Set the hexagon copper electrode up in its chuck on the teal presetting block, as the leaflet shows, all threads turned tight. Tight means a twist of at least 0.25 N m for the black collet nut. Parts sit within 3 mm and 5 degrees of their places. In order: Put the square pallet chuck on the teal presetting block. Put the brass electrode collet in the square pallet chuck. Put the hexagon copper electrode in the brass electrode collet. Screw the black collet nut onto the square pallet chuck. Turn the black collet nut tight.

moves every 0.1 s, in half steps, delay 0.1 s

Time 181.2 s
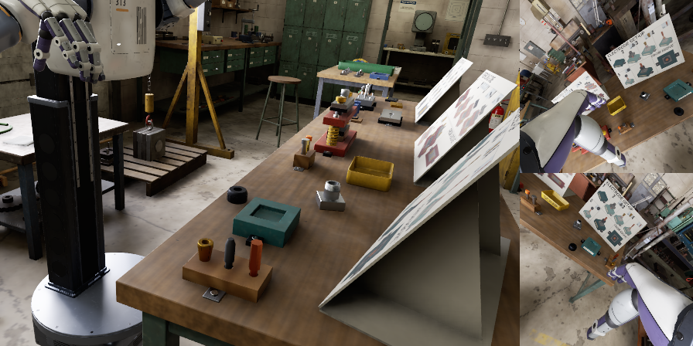C521 R427526414500600500594500467096t515488623i521606624m504606625r487607622l472604602e352540411 L503481482500600500406500533096t515512623i521394624m504394625r487393622l472396602e491455570

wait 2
Ri501500500r500489501l500498501
Ri502500500m501500500r500458494l502476507
Rm502500500r502436467l506446496
Rm502500500r503448447l507438468
Ri501500500r502476454l504461454
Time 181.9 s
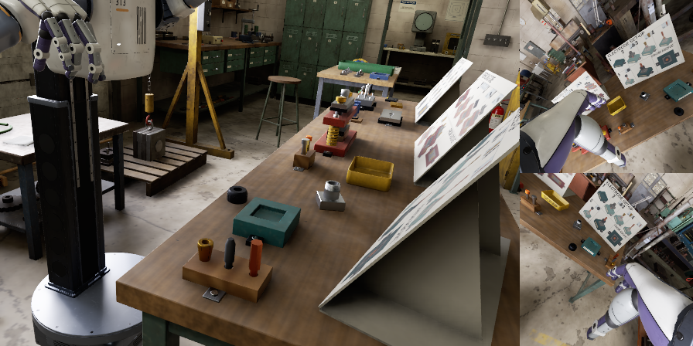C521 R427526414500600500594500467096t515488623i523605624m505606625r488565615l474579609e352540411 L503481482500600500406500533096t515512623i521394624m504394625r487393622l472396602e491455570

Rr501496475l502487462
Rr500500493l500501484
Rl501500495
Rr500500498
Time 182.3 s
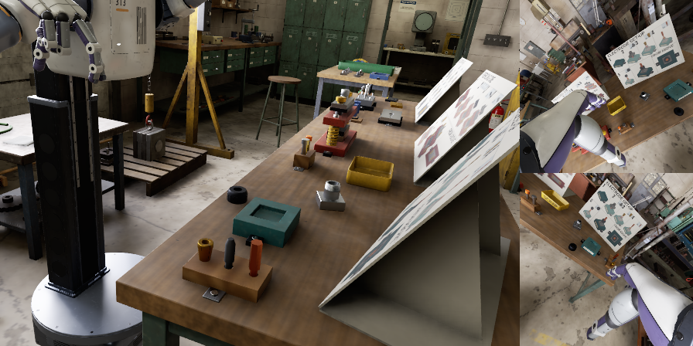C521 R427526414500600500594500467096t515488623i524605624m506606625r490540568l478539562e352540411 L503481482500600500406500533096t515512623i521394624m504394625r487393622l472396602e491455570

R504502499501500499500l500500498
R510502498504498499500l500500499
R515506495508498497500l500500499e511510500
R523508494510498496500e518514501
R531510494511496494500e524520501
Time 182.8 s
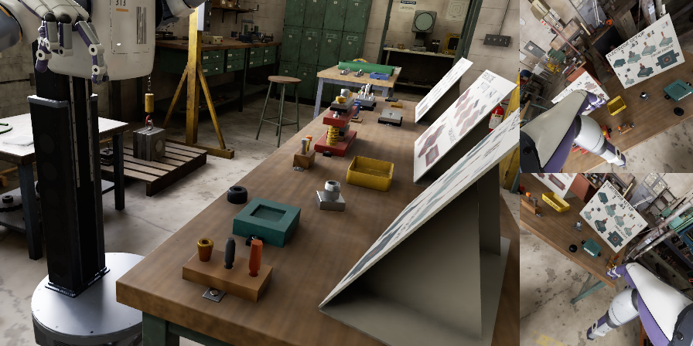C521 R428527414501600503595500467096t515488623i524605624m506606625r490540566l478539560e352541411 L503481482500600500406500533096t515512623i521394624m504394625r487393622l472396602e491455570

R539512494514494494500e527518501
R547514495518494493500e533522501
R554516493520494491500e538524501
R562520496521492490500e542526502
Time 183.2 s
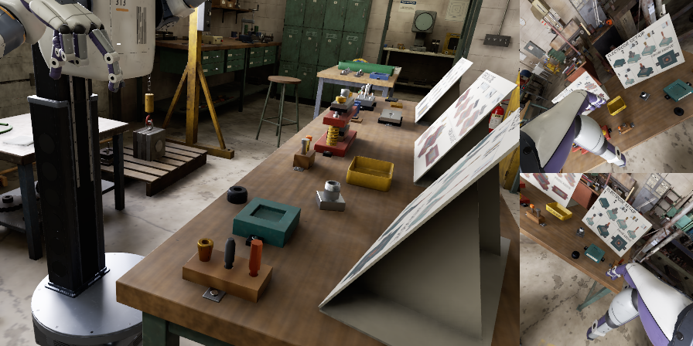C521 R436529413505599512595499470096t515488623i524605624m506606625r490540566l478539560e358544411 L503481482500600500406500533096t515512623i521394624m504394625r487393622l472396602e491455570

R572522497522492491500e550524501
R582524501522490491500e558522500
R589524505522490491500e564522500
R596526512521488493500e571520502
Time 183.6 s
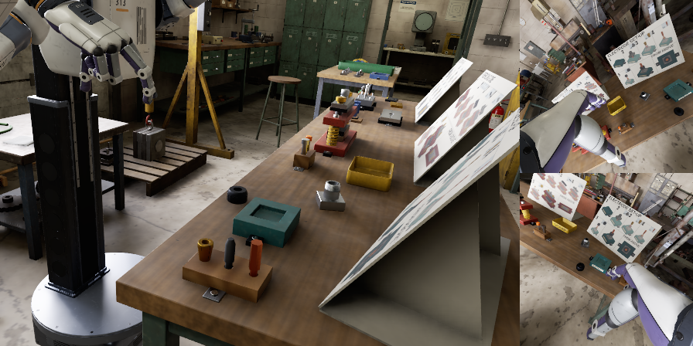C521 R449533413509596527597498475096t515488623i524605624m506606625r490540566l478539560e367548411 L503481482500600500406500533096t515512623i521394624m504394625r487393622l472396602e491455570

R604526519520488494500e575516503
R611526526517486494500
R615526533517486494500
R617526540513486496500e585500504
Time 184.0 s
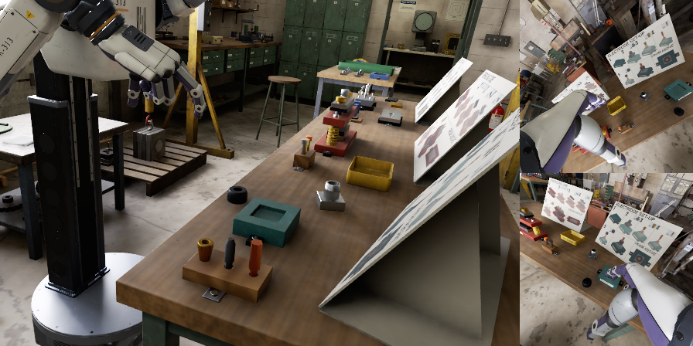C521 R469538416510591540599497484096t515488623i524605624m506606625r490540566l478539560e381551411 L503481482500600500406500533096t515512623i521394624m504394625r487393622l472396602e491455570

R618526547508486497500e588492504
R620524552504484499500e588484504
R618522556501484499500e589476505
R613520559497486500500e586470505
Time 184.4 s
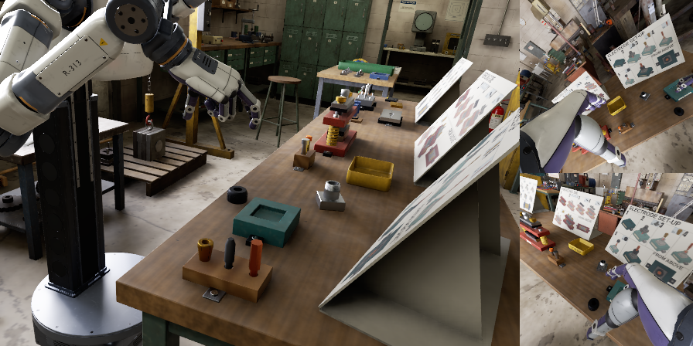C521 R491542425506588547600496494096t515488623i524605624m506606625r490540566l478539560e398550411 L503481482500600500406500533096t515512623i521394624m504394625r487393622l472396602e491455570

R607520559493488502500e584464508
R600520555489490500500e581458508
R596518548486490500500e575452509
R586516541480492500500e569448509
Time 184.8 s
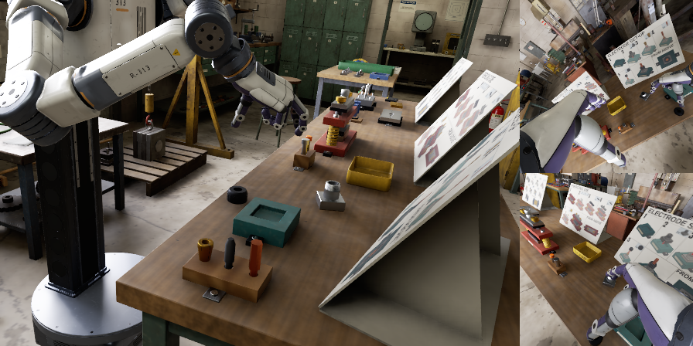C521 R512546435500589545600498504096t515488623i524605624m506606625r490540566l478539560e415542412 L503481482500600500406500533096t515512623i521394624m504394625r487393622l472396602e491455570

R580512532479494499500e565446510
R574510524476496499500e560442510
R567506514476496499500e553444512
R558502506474496498500e547444512
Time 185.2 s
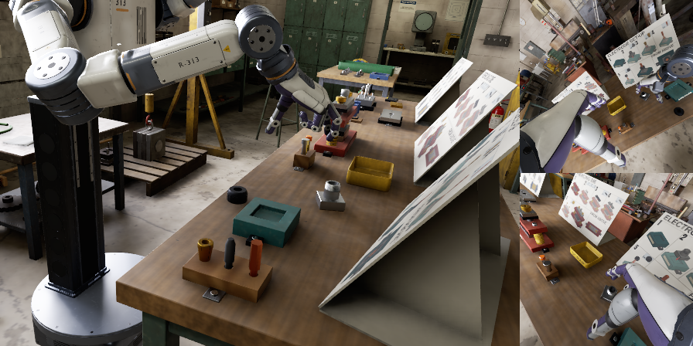C521 R528549441498595532600499509096t515488623i524605624m506606625r490540566l478539560e428532414 L503481482500600500406500533096t515512623i521394624m504394625r487393622l472396602e491455570

R549498498474498498500e540446511
R545496491476500496500e533448509
R539492485477502498500e528454511
R534492482480502498500e526460511
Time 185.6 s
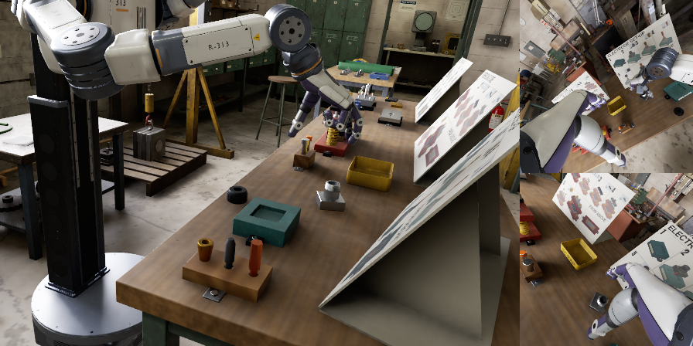C521 R539550441498599516599501511096t515488623i524605624m506606625r490540566l478539560e437521416 L503481482500600500406500533096t515512623i521394624m504394625r487393622l472396602e491455570

R527490484482500496500e519464507
R521490484484500496500e513468504
R515490487489502497500e510476504
R511494491493502499500e507484504
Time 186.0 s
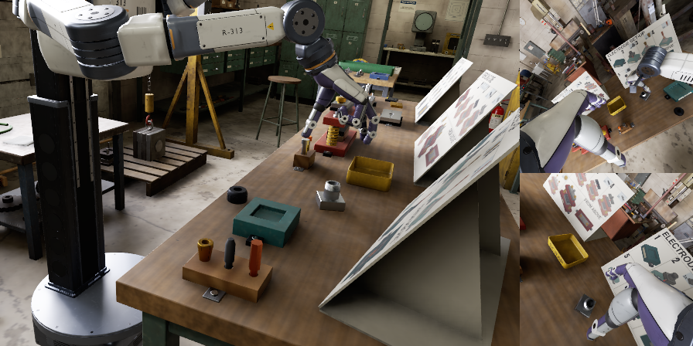C521 R544548437499600504599500510096t515488623i524605624m506606625r490540566l478539560e441514418 L503481482500600500406500533096t515512623i521394624m504394625r487393622l472396602e491455570

R507498496496500499500
hold
R500500500
hold
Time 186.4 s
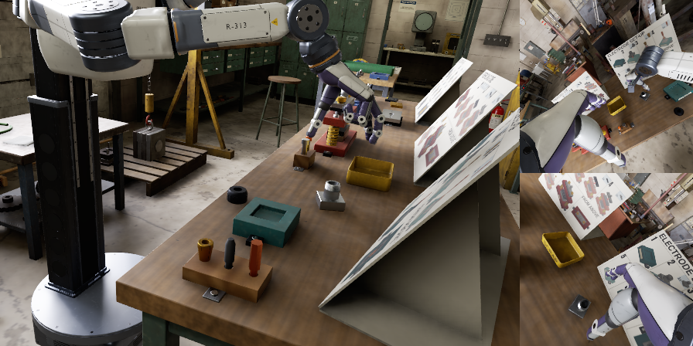C521 R546547435500600500600500510096t515488623i524605624m506606625r490540566l478539560e442512418 L503481482500600500406500533096t515512623i521394624m504394625r487393622l472396602e491455570

hold
R500518500t500503501i500496501m500496500
R500540500t500512501i500485501m500488500
R500564500m500488500
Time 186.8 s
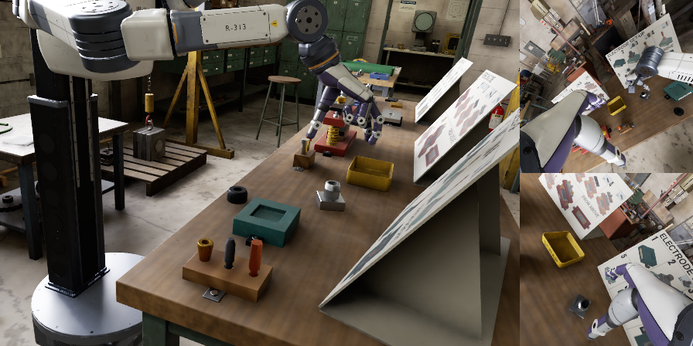C521 R546549435500600500600500510096t515489623i524603625m506604625r490540566l478539560e442512418 L503481482500600500406500533096t515512623i521394624m504394625r487393622l472396602e491455570

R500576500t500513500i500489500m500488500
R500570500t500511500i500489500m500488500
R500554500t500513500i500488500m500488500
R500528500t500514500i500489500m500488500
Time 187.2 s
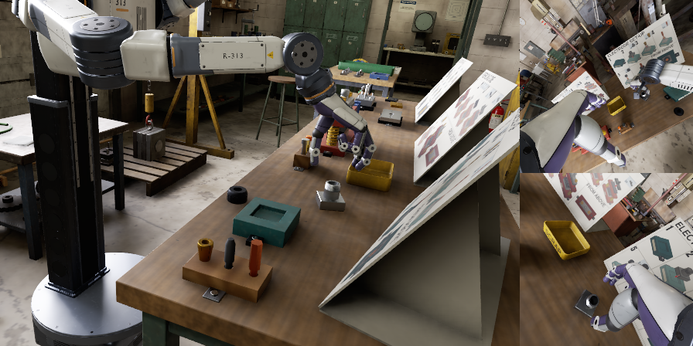C521 R546562435500600500600500510066t515505624i524585626m506588625r490540566l478539560e441519419 L503481482500600500406500533096t515512623i521394624m504394625r487393622l472396602e491455570

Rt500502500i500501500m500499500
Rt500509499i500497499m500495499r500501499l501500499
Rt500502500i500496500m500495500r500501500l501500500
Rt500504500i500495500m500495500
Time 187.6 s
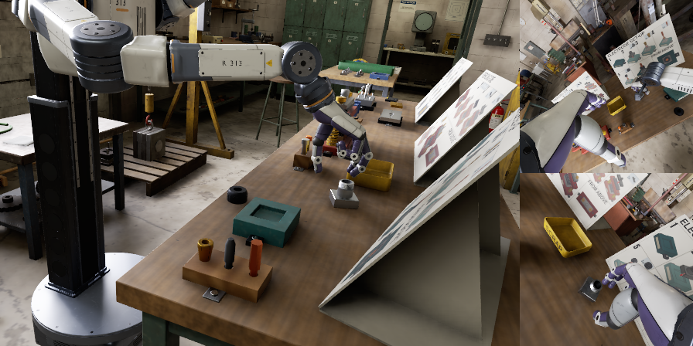C521 R546564435500600500600500510050t515515624i524579625m506580625r490540566l479539559e441521419 L503481482500600500406500533096t515512623i521394624m504394625r487393622l472396602e491455570

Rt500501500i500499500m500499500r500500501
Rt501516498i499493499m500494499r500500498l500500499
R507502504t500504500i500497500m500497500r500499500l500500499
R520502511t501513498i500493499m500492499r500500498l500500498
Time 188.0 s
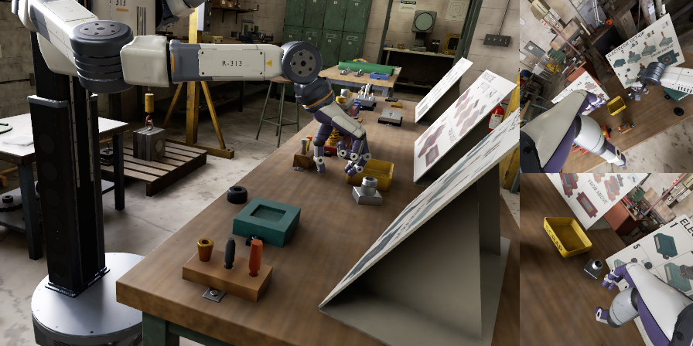C521 R546564435500600500600500510035t516524624i523573625m506575625r490540565l479539559e441521419 L503481482500600500406500533096t515512623i521394624m504394625r487393622l472396602e491455570

R540504522t499492501i501503501m500502501r500500501l500500501
R557504530
R559506531
R547506526i500502500
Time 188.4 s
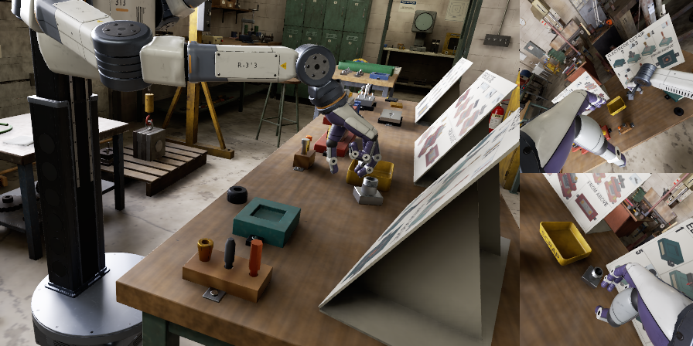C521 R554565439500600500600500510039t515520624i524574626m506574625r490540566l479539560e447520426 L503481482500600500406500533096t515512623i521394624m504394625r487393622l472396602e491455570

R529508516
R513504507
hold
hold
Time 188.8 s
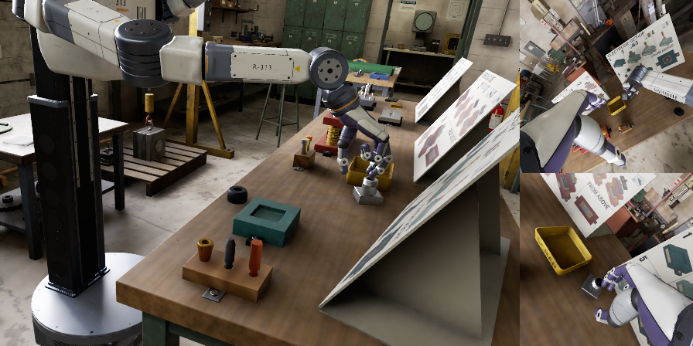C521 R559566442500600500600500510042t515518624i524575626m506575626r490540566l479539560e453519434 L503481482500600500406500533096t515512623i521394624m504394625r487393622l472396602e491455570

R500500500
R501500501500502500500
R507500504500506500500
R513500507500512500500
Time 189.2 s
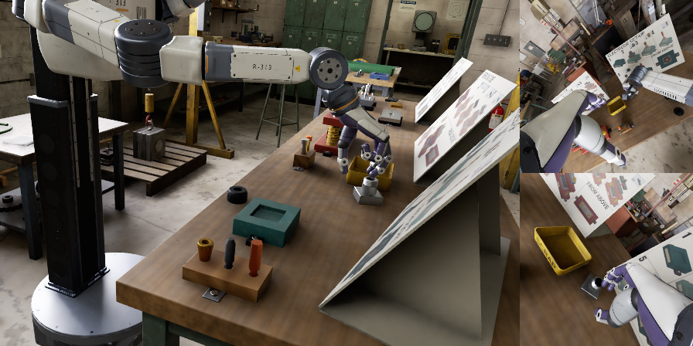C521 R559566442500600500600500509042t515518624i524575626m506575626r490540566l479539560e453519434 L503481482500600500406500533096t515512623i521394624m504394625r487393622l472396602e491455570

R521500510500518500500
R527500515500522500500
R529500516500524500500
R527500515500524500500
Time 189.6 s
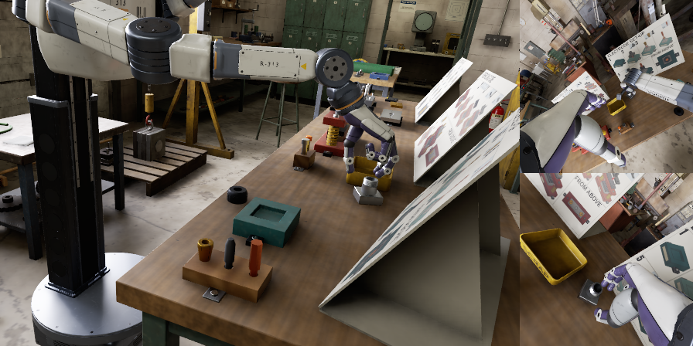C521 R563566444500600500600500497042t515518624i524575626m506575626r490540566l479539560e456518438 L503481482500600500406500533096t515512623i521394624m504394625r487393622l472396602e491455570

R523500511500522500500
R517498508499516499500
hold
hold
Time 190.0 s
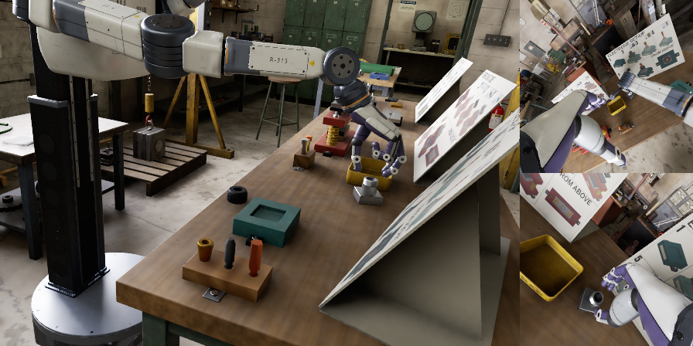C521 R567566446500600500599500484042t515518624i524575626m506575626r490540566l479539560e461516446 L503481482500600500406500533096t515512623i521394624m504394625r487393622l472396602e491455570

hold
R501512501
R501524501
R501540501
R501548501
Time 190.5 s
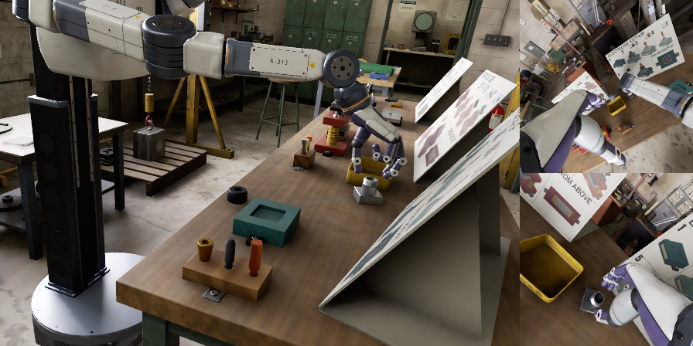C521 R568568447501600500599499484042t515518624i524575626m506575626r490540566l479539560e461517447 L503481482500600500406500533096t515512623i521394624m504394625r487393622l472396602e491455570

R501542501
R500526500
R500510500
hold
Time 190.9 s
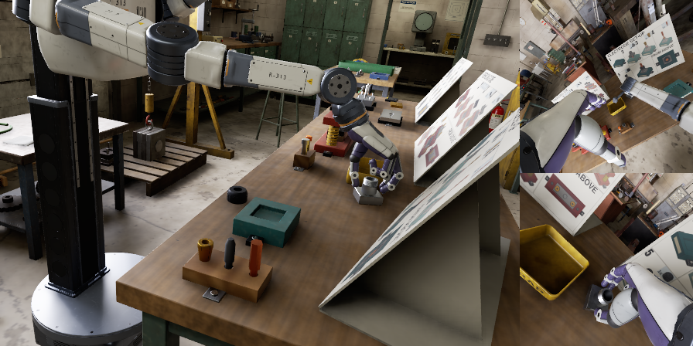C521 R568576447500600500599500484042t515518624i524575626m506575626r490540566l479539560e461520450 L503481482500600500406500533096t515512623i521394624m504394625r487393622l472396602e491455570

hold
Rt500507500i500493500m500494500
Rt500513500i500487500m500487500
Rt500513500i500487500m500487500
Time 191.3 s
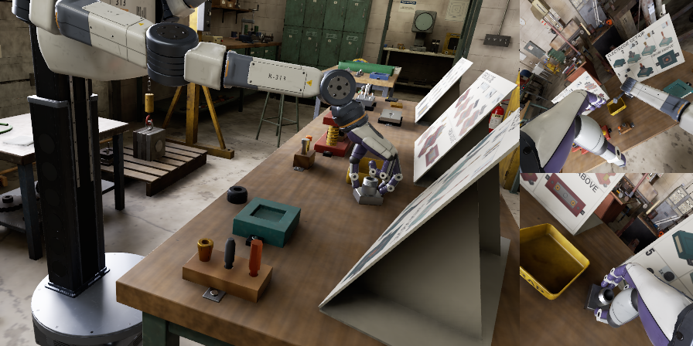C521 R568576447501600500599499484036t515521624i524572626m506572626r490540566l479539560e461520450 L503481482500600500406500533096t515512623i521394624m504394625r487393622l472396602e491455570

Rt501505499i499497499m500497499
Rt502516495i498493497m500494496r500500498l500500498
Rt503529489i498487495m500488493r500500497
Rt504534486i498483494m500484493l501500497
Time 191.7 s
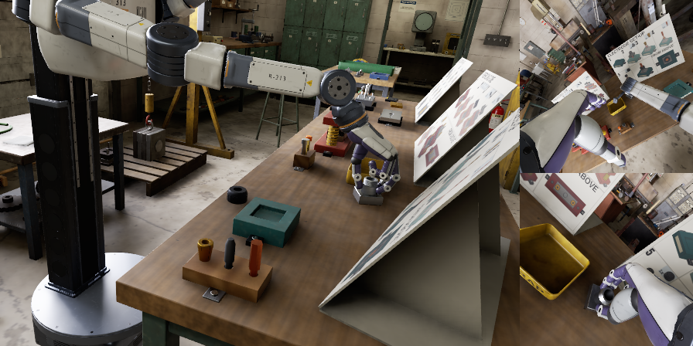C521 R568576447500600500599500484025t515527624i524567625m506567625r490540565l479539559e461520450 L503481482500600500406500533096t515512623i521394624m504394625r487393622l472396602e491455570

Rt504532487r500500497l501501497
Rt504533487i497481494m499483494r500500497
Rm499483493l501500498
Rt504533486r500500497l500500498
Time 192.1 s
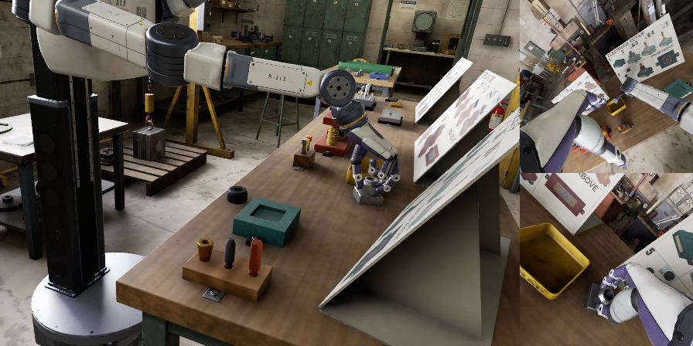C521 R568576447501600500599500484023t515528624i524567625m506566625r490540561l479540556e461520450 L503481482500600500406500533096t515512623i521394624m504394625r487393622l472396602e491455570

hold
R497490497500502500500m499484493r500501497l500500498
R491472495500504500500
R478458482500506500500r500501498l500501498e481482442
R455452463500510500500e459484410
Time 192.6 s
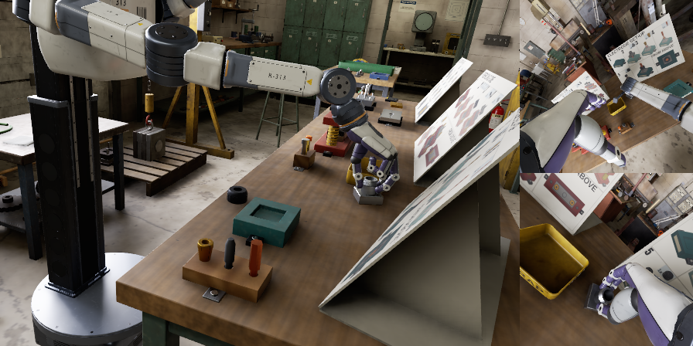C521 R567575446500600500598500483022t515529624i524566625m506566625r490541558l479540553e461520448 L504481482500600500406500533096t515512623i521394624m504394625r487393622l472396602e491455570

R431454445500514500500
R415462435500518500500r499501499l500501499
R408470431501518501500
R405480428501518501500
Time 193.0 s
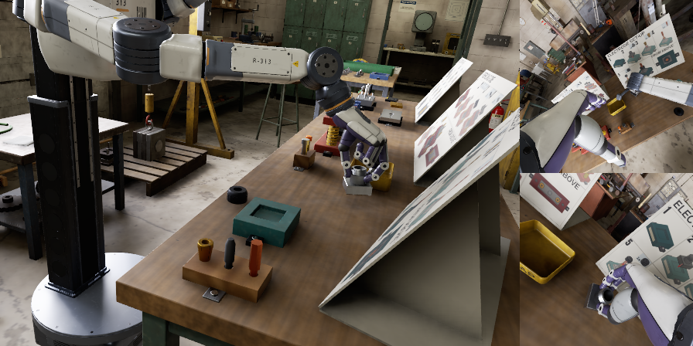C521 R556567438501600500597499474022t515529624i524567626m505566625r490541557l478541552e450518429 L503481482500600500406500533096t515512623i521394624m504394625r487393622l472396602e491455570

R405482428501518501500r500502499
R407484427500518500500e415492427
R407488427500518500500e414490434
R407492427501518501500e414492442
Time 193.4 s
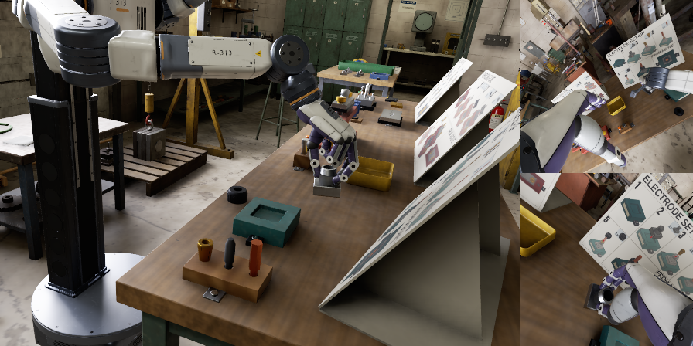C521 R538564424500600500593500463022t515529624i524566626m505566625r490543556l478542551e434518413 L504481482500600500406500533096t515512623i521394624m504394625r487393622l472396602e491455570

R408496431501518501500e417494451
R417498436500516500500e419492458
R431502448500514500500
R448508461501510501500
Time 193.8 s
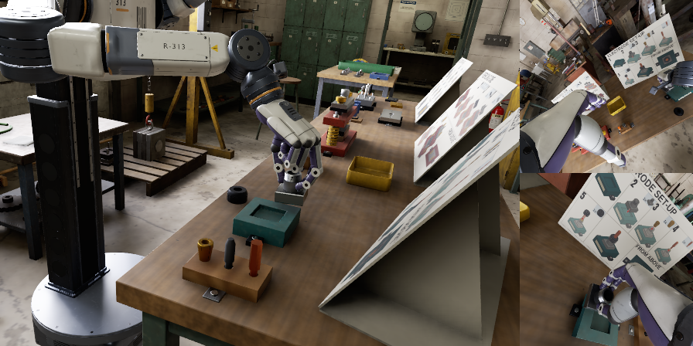C521 R521564411501600500588499452022t515529624i524566626m505566625r490543556l478542551e417517403 L503481482500600500406500533096t515512623i521394624m504394625r487393622l472396602e491455570

R468508475500508503500
hold
hold
hold
